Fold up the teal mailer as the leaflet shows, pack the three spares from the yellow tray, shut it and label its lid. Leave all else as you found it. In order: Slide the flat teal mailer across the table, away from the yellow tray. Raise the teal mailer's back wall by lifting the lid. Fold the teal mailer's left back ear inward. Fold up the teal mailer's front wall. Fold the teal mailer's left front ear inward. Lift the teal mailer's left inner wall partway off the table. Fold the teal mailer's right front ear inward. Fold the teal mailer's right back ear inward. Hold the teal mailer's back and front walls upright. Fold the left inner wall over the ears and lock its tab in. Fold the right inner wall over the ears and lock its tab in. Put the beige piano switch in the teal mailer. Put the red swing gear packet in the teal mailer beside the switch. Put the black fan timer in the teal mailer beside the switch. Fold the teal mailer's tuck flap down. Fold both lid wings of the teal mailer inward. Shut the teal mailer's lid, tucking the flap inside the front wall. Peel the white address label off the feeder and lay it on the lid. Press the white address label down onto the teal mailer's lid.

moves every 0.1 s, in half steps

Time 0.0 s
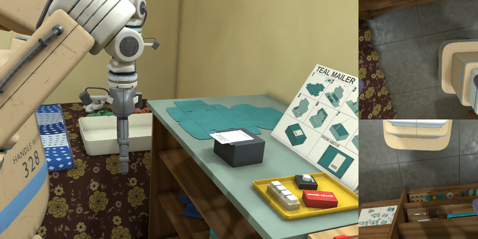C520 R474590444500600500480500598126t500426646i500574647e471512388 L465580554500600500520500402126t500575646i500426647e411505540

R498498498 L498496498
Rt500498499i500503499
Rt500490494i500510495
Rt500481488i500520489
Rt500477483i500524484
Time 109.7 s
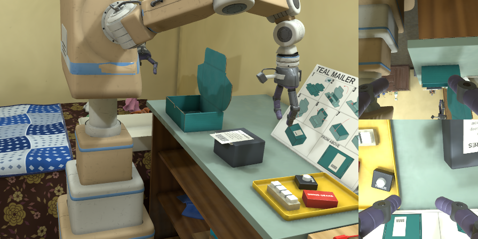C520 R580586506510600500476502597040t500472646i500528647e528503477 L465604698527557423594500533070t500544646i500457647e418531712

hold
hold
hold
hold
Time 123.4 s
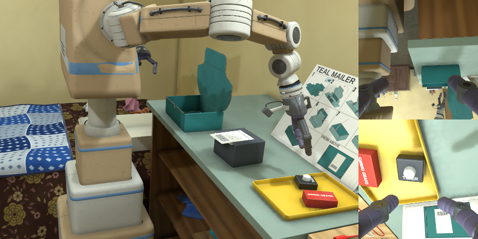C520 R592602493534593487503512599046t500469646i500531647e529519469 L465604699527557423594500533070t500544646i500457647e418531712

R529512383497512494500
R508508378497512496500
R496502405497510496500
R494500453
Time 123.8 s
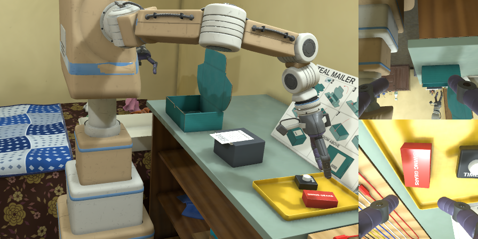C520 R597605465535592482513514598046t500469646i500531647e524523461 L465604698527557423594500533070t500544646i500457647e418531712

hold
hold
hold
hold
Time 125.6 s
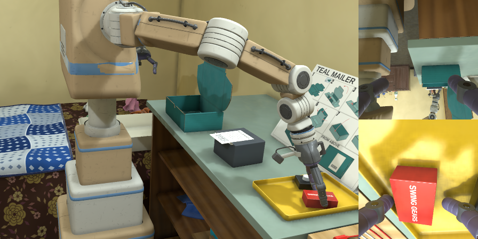C520 R596622464536592483511514598057t500463646i500536647e525531463 L465604698527557423594500533070t500544646i500457647e418531712

hold
Rt500505500i500495500
Rt500505500i500495500
Rt500505500i500495500
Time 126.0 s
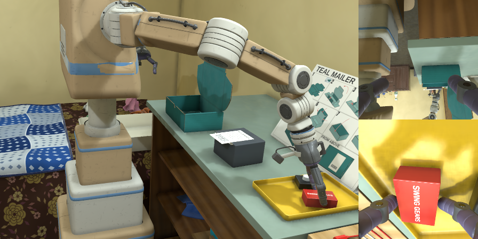C520 R596622464536592483511514598044t500469646i500530647e525531463 L465604698527557423594500533070t500544646i500457647e418531712

Rt500505500i500495500
Rt500502499i500497499
Rt500505499i500492498
Rt500508498i500487497
Rt500509498i500486497
R498492498t500510498i500486497
R498482498
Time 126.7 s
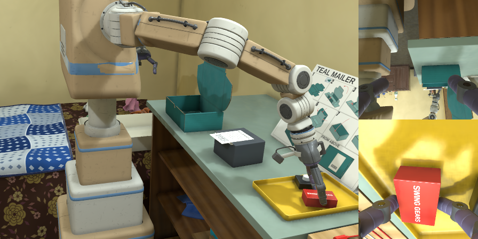C520 R596622464536592483511514598040t500471646i500528647e525531462 L465604698527557423594500533070t500544646i500457647e418531712

R498466500
R496452499i500486496
R498444498
R498442500
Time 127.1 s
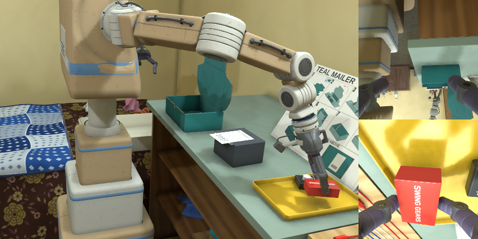C520 R596613464536592483511514598040t500472646i500528647e523527460 L465604698527557423594500533070t500544646i500457647e418531712

R498454500
R498476500
hold
hold
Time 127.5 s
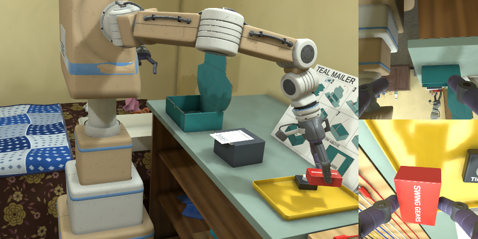C520 R596607464536592483511514598040t500472646i500528647e523525460 L465604698527557423594500533070t500544646i500457647e418531712

hold
hold
R485482540499476504500
R473466583499454510500
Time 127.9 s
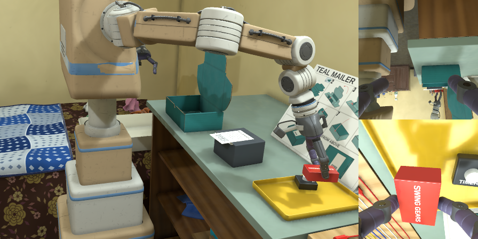C520 R595605470536592487499514599040t500472646i500528647e522524459 L465604698527557423594500533070t500544646i500457647e418531712

R471456599499450510500
R472454603499454508500
R472452605501458506500
R470452603503462506500
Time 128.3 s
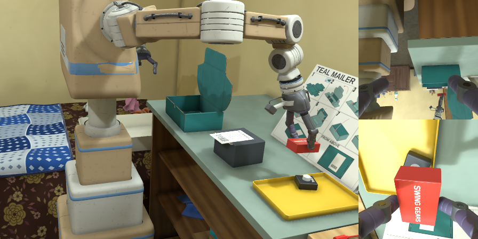C520 R589596493534594498467514593040t500472646i500528647e524520462 L465604699527557423594500533070t500544646i500457647e418531712

R465452600501464506500
R459450599501464506500e516462534
R455450597503466504500e510450534
R451452594503468504500e507448535
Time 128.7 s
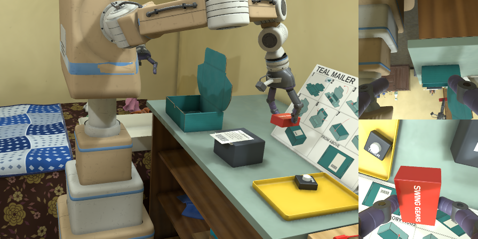C520 R582587512530595506446512583040t500472646i500528647e526512468 L465604699527557423594500533070t500544646i500457647e418531712

R446452592503468504500e507454537
R442452589504468503500e505460535
R438456585504470503500e501458536
R433458584504470503500e499454540
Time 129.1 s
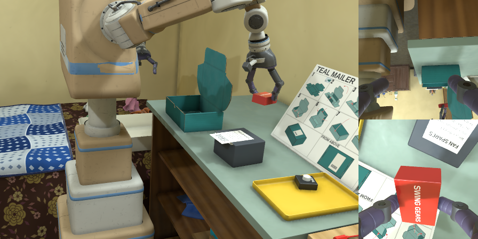C520 R568577534526595515426510567040t500472646i500528647e527502475 L465604699527557423594500533070t500544646i500457647e418531712

R429460583504470503500
R427462581504470503500
R423466579504470503500
R421468578504470501500
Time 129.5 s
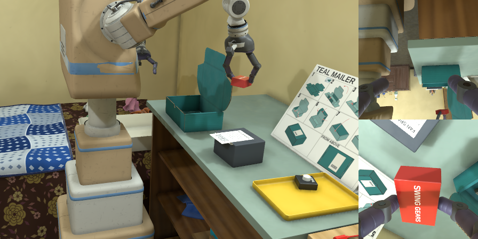C520 R552569552522595521413509549040t500472646i500528647e527495484 L465604699527557423594500533070t500544646i500457647e418531712

R419474576504470501500e500472548
R417480578506470501500e499474554
R417486580506470501500e504484559
R417494580504468501500
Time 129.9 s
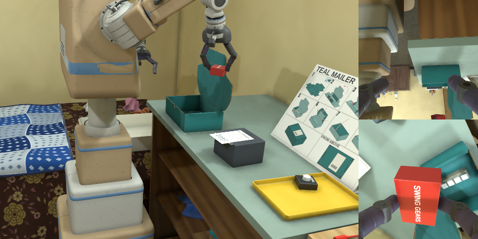C520 R534566570516595528405508529040t500472646i500528647e527489495 L465604699527557423594500533070t500544646i500457647e418531712

R421504578504468499500
R425512579506468499500
R431526582506468499500
R440538585504468497500
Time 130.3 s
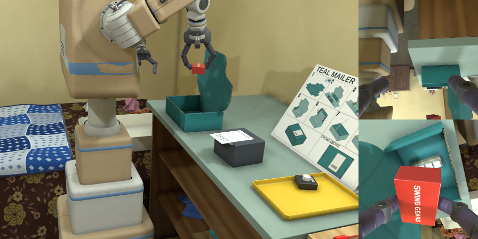C520 R519570588511594534401509506040t500472646i500528647e528489513 L465604699527557423594500533070t500544646i500457647e418531712

R453550585504468497500
R465562584506470497500e503544587
R484570579506474497500e502552577
R496580578504474497500e502564575
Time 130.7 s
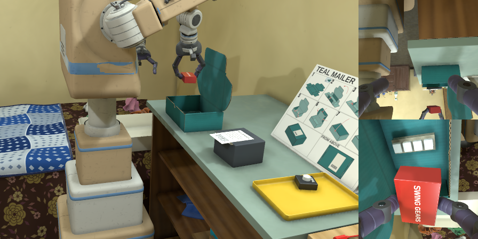C520 R513585607505593538402511484040t500472646i500528647e529498532 L465604699527557423594500533070t500544646i500457647e418531712

R508584576505476495500e501570567
R516578565505480495500e497566556
R513548536504488497500
R507516509
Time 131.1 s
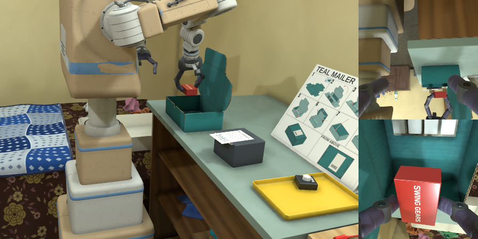C520 R515598619502592540405514472040t500472646i500528647e528510543 L465604699527557423594500533070t500544646i500457647e418531712

hold
hold
hold
hold
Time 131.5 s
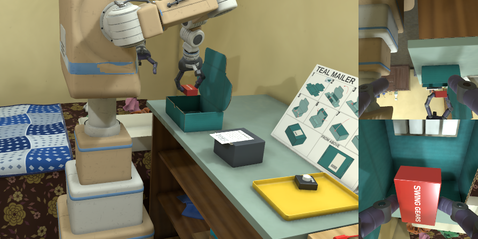C520 R515598619502592540405514473040t500472646i500528647e528511543 L465604699527557423594500533070t500544646i500457647e418531712

R503498496
hold
R501496494
hold
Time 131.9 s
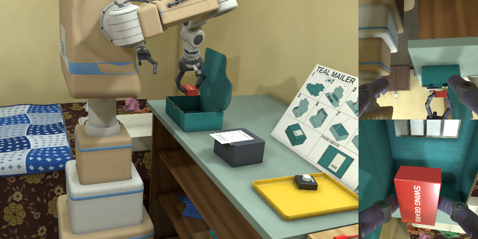C520 R515598618502592540405514473040t500472646i500528647e529511543 L465604699527557423594500533070t500544646i500457647e418531712

hold
R498498498
R498514498
R500540498
R501560496
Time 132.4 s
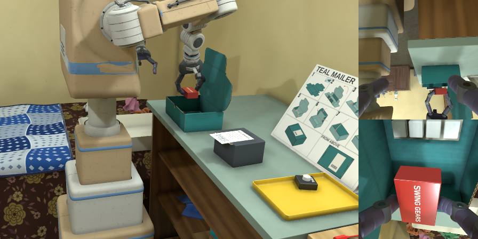C520 R516603618502592540405514473040t500472646i500528647e529514543 L465604699527557423594500533070t500544646i500457647e418531712

R499564496
R499564496
R498560498
R498548498
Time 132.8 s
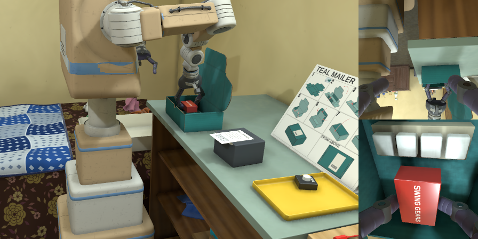C520 R516617618502592540405514473040t500472646i500528647e530524545 L465604699527557423594500533070t500544646i500457647e418531712

R499534496
R499516496
R498504498
hold
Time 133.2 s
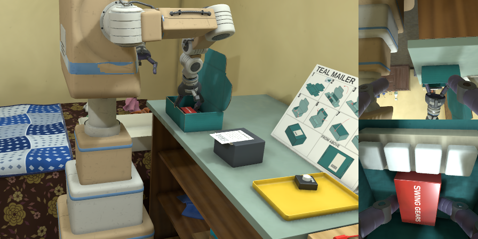C520 R516622618502592540405514473040t500472646i500528647e530528546 L465604699527557423594500533070t500544646i500457647e418531712

hold
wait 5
Rt500505499i500493499
Rt500499500i500499500
Rt500498500i500502500
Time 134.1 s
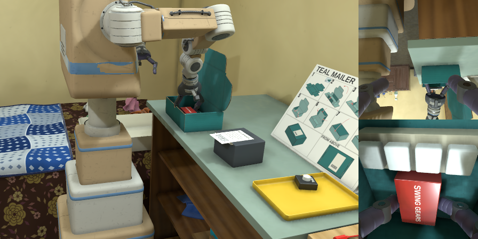C520 R516622618502592540405514473042t500471646i500529647e530528546 L465604699527557423594500533070t500544646i500457647e418531712

Rt500496500i500504500
Rt500493500i500507500
hold
Ri500504500
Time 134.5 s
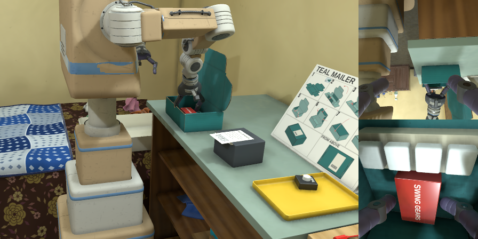C520 R516622618502592540405514473054t500464646i500535647e530528546 L465604699527557423594500533070t500544646i500457647e418531712

Rt500499500
R496488497
R497472496e498480502
R499456496e498462498
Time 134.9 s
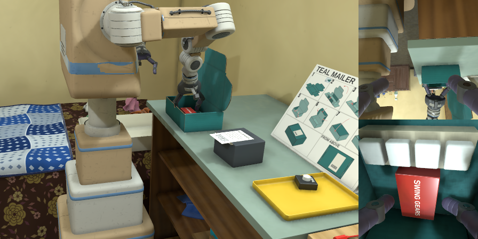C520 R515620618502591540405514473057t500463646i500536647e530526546 L465604699527557423594500533070t500544646i500457647e418531712

R500440498
R500428498
R498424498
R494418481498500500500
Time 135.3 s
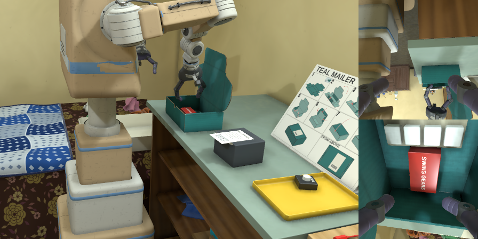C520 R515606618502591540405515473057t500463646i500536647e529516544 L465604699527557423594500533070t500544646i500457647e418531712

R488408450498504498500
R488408426496506497500
R494408410494506497500e497422433
R509420404494508497500
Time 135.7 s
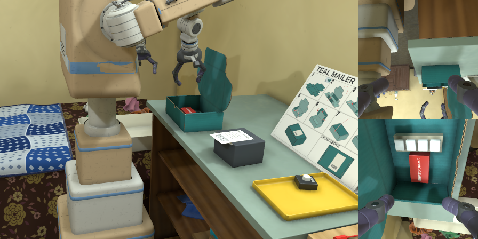C520 R514586605506592538404516476057t500463646i500536647e530500532 L465604699527557423594500533070t500544646i500457647e418531712

R525434398492508497500
R540452396492508497500
R554466394490510497500
R564482395490510499500e500494405
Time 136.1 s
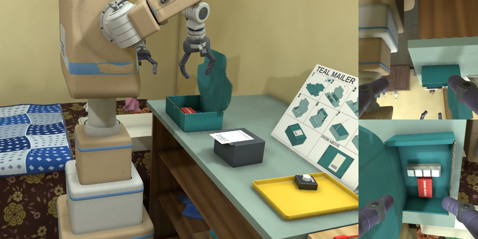C520 R522575583511593534403518482057t500463646i500536647e530492511 L465604699527557423594500533070t500544646i500457647e418531712

R574494397490508499500e498504405
R577506401492508497500e499516413
R579514405492508497500e498524425
R578518409490508497500
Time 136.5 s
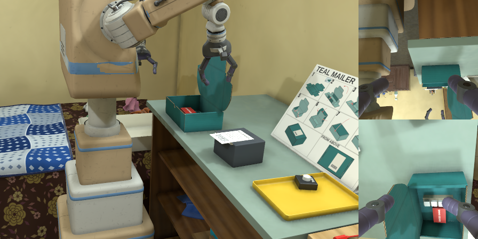C520 R539576562514595528403518487057t500463646i500536647e530495490 L465604699527557423594500533070t500544646i500457647e418531712

R578520409490508499500
R579522407492508499500
R579526407492508497500
R576526409490508497500e494522467
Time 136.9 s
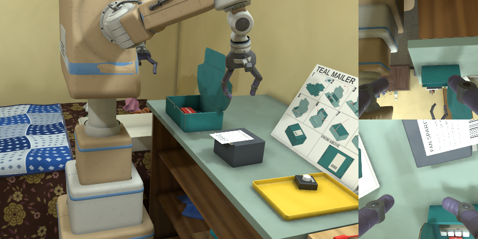C520 R556582542516596521402518491057t500463646i500536647e528502477 L465604699527557423594500533070t500544646i500457647e418531712

R577526407490508497500e495518475
R574526409490508497500e497518479
R575530403490508499500e500520486
R571530404490508499500e505524493
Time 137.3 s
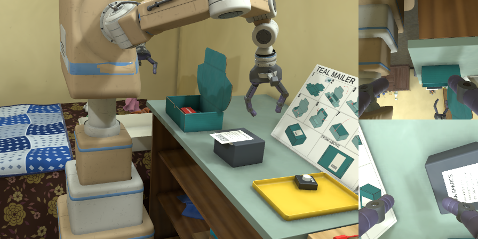C520 R572588522517598514402517495057t500463646i500536647e527506472 L465604699527557423594500533070t500544646i500457647e418531712

R570530400490508499500e509530495
R563532401490510499500
R562538399490510499500
R557544403490510501500e521536521
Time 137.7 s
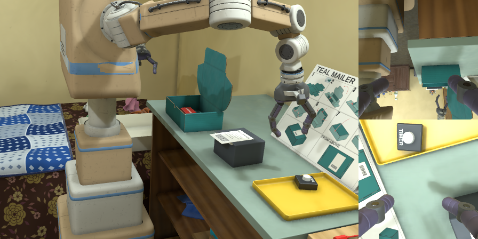C520 R586596501516598507401516500057t500463646i500536647e529512471 L465604699527557423594500533070t500544646i500457647e418531712

R555554404488510500500e528548532
R539546431490508501500e524546529
R518522468e514526518
Re505504507
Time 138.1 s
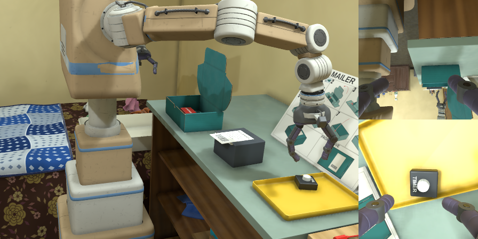C520 R595605485515599500401515505057t500463646i500536647e533521476 L465604698527557423594500533070t500544646i500457647e418531712

hold
R498496502
R498510502500498498500t500493500i500507500
R498536500500494500500
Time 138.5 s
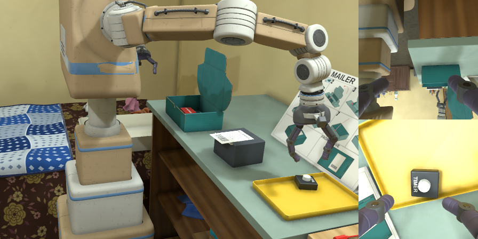C520 R595605486515599499401515505057t500463646i500537647e533521475 L465604699527557423594500533070t500544646i500457647e418531712

R498556500500492500500
R498562500
R498556500
R498544500
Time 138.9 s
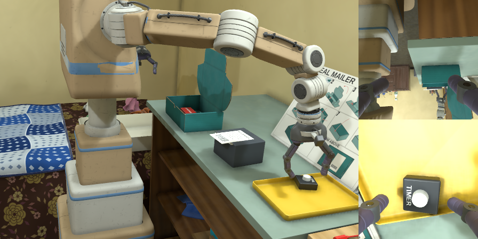C520 R595619486515599500401515501070t500456646i500543647e534528477 L465604699527557423594500533070t500544646i500457647e418531712

R498526500
R496510497
hold
hold
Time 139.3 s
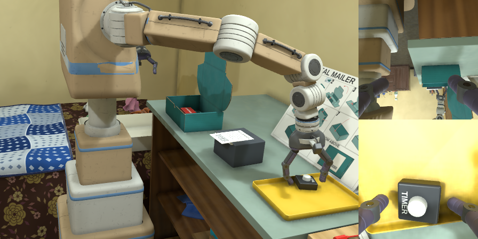C520 R594622486515599500401515501070t500456646i500543647e534530477 L465604699527557423594500533070t500544646i500457647e418531712

hold
Rt500505500i500495500
hold
Rt500505500
Rt500505500i500495500
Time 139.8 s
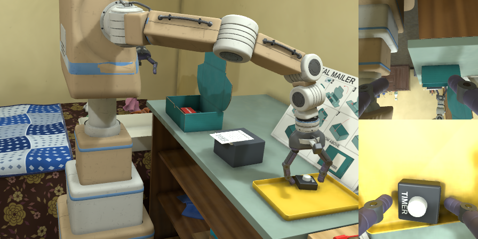C520 R595623486516599500401516501060t500462646i500538647e534530477 L465604699527557423594500533070t500544646i500457647e418531712

Rt500505500i500495500
Rt500505500i500495500
Rt500505500i500495500
Rt500505500i500495500
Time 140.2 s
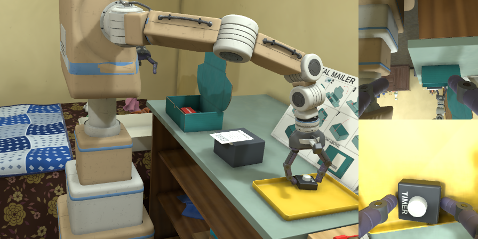C520 R595622486516599500401516501048t500468646i500533647e534530477 L465604699527557423594500533070t500544646i500457647e418531712

Rt500506500i500494500
R498498500t500503499i500495499
Rt500507498i500489497
Rt500511497i500482495
R498492498t500512497
R498482498t500513497i500482496
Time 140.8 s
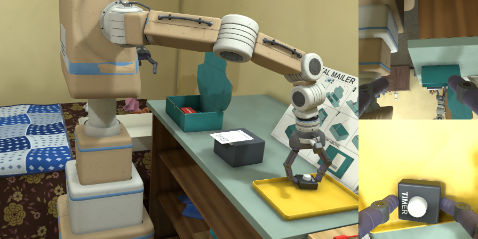C520 R595622486516599500401516501045t500469646i500531647e534530477 L465604699527557423594500533070t500544646i500457647e418531712

R496468499
R496452499t500512497
R498442500
R498438498
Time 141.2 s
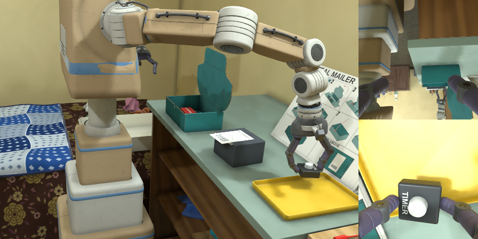C520 R595612486516599500401516501045t500470646i500531647e533525476 L465604698527557423594500533070t500544646i500457647e418531712

R498452498
R496476499
R496494499
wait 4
R496500499
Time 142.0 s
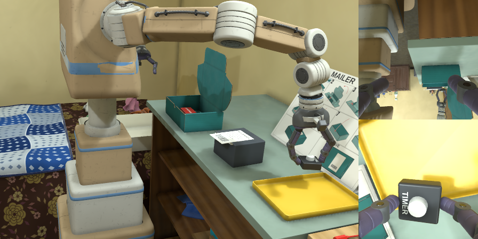C520 R595607486516599500401516501045t500470646i500531647e533522475 L465604699527557423594500533070t500544646i500457647e418531712

hold
hold
hold
R475474535500496500500
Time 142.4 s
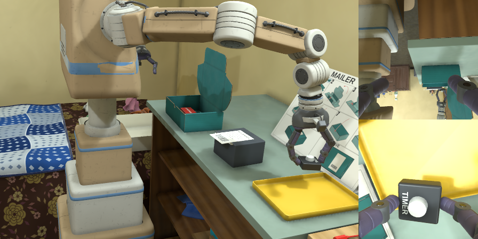C520 R594607487515599500401515501045t500470646i500531647e533522475 L465604698527557423594500533070t500544646i500457647e418531712

R452454572500492500500e489468489
R440450585498490500500e491464495
R434458584500492500500e494474499
R429462583500492500500e497476506
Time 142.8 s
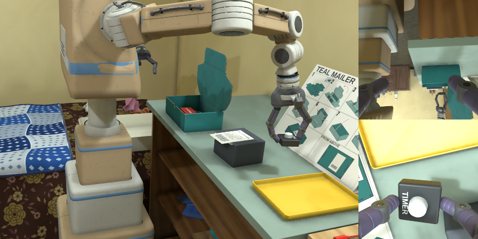C520 R581598505517599500402517494045t500470646i500531647e530516472 L465604699527557423594500533070t500544646i500457647e418531712

R427466581500492502500e500466516
R423470581502492502500e503464525
R421472582502492502500e505462535
R419476580500494502500e508462545
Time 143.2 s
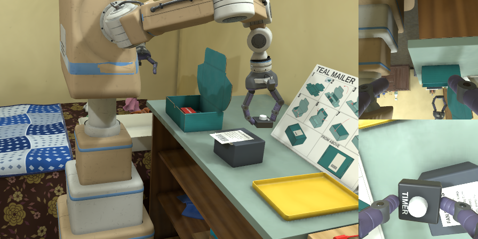C520 R566592523517599501402517488045t500470646i500531647e530508476 L465604699527557423594500533070t500544646i500457647e418531712

R419478582500494502500e511468552
R419482582502492502500e508466560
R419486580502492502500e505460569
R421488578502492502500e504464577
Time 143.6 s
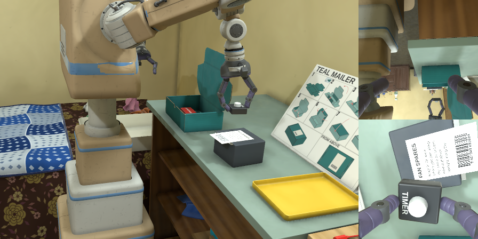C520 R549589541517599501403517483045t500470646i500531647e532500488 L465604699527557423594500533070t500544646i500457647e418531712

R421490582502492502500e505474585
R424494587502490502500
R428500587500490502500
R436506590502490502500
